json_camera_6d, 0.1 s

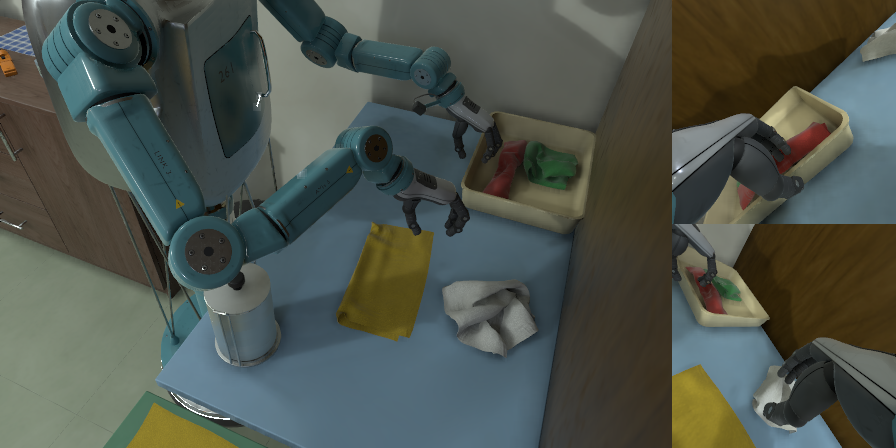R 171 5 912, 14 71 69, 99 -9 -10, 41, tips 15 19 124, 21 75 125, 4 75 125. L 315 -158 1179, 13 75 65, -90 -18 39, 35, tips 15 -22 124, 21 -72 125, 4 -72 125. Base. Camera 1582, 0 -72 -70
{"right": {"position": [0.171, 0.005, 0.912], "rotation": [0.005, -0.698, 0.716, 0.991, -0.095, -0.099], "gripper": 0.041, "thumb": [0.015, 0.019, 0.124], "index": [0.021, 0.075, 0.125], "middle": [0.004, 0.075, 0.125]}, "left": {"position": [0.315, -0.158, 1.179], "rotation": [-0.409, 0.633, -0.657, -0.904, -0.182, 0.388], "gripper": 0.035, "thumb": [0.015, -0.022, 0.124], "index": [0.021, -0.072, 0.125], "middle": [0.004, -0.072, 0.125]}, "base": [0.000, 0.000, 0.000]}

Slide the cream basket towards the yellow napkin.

{"right": {"position": [0.171, 0.005, 0.912], "rotation": [0.005, -0.698, 0.716, 0.991, -0.095, -0.099], "gripper": 0.041, "thumb": [0.015, 0.019, 0.124], "index": [0.021, 0.075, 0.125], "middle": [0.004, 0.075, 0.125]}, "left": {"position": [0.315, -0.146, 1.190], "rotation": [-0.409, 0.634, -0.656, -0.904, -0.181, 0.388], "gripper": 0.035, "thumb": [0.015, -0.022, 0.124], "index": [0.021, -0.072, 0.125], "middle": [0.004, -0.072, 0.125]}, "base": [0.000, 0.000, 0.000]}
